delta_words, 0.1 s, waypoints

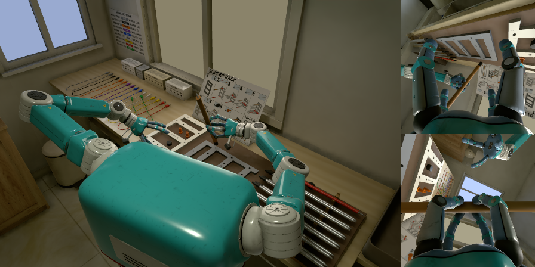R 16 727 1013, -93 5 37, 9 -93 36, 26, tips 0 -20 122, 20 0 122, 0 19 122, -19 0 122. L -211 756 967, 75 66 -6, -61 72 34, 126, tips 0 72 123, 73 0 123, 0 -72 123, -73 0 123. Base. Camera 946, -2 61 80, 100 3 0

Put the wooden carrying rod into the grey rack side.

R left 60 up 18 away 36 tipnear 15 cw 13 tipleft 11 close 14t500510495i483499492m500483492r516498493 L right 1 tipaway 0t500500500i500500500m500500500r500500500 B500500501
